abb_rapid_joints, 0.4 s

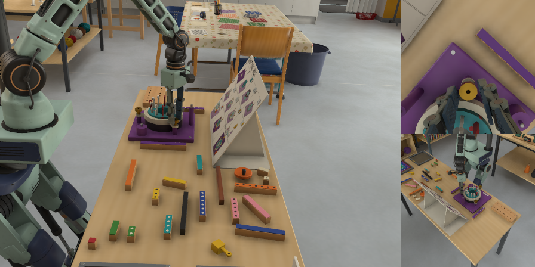R joints -32 34 5 105 -5 41 73, 425 279 90, 1 -1 -100, -55 -83 0, 33. Torso joints 357. Base. Camera 497 -1003 686, 2 89 -46, 100 0 4
MoveAbsJ [-31.9,33.8,4.6,105.3,-4.6,41.1,72.6], vmax, fine, tool0;
g_MoveTo 33.3;
Set_torso [356.6];
Set_base [0.0,0.0,0.0];

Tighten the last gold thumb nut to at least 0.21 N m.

MoveAbsJ [-22.8,34.6,16.0,105.4,-14.3,41.9,32.0], vmax, fine, tool0;
Set_base [0.0,0.1,0.0];
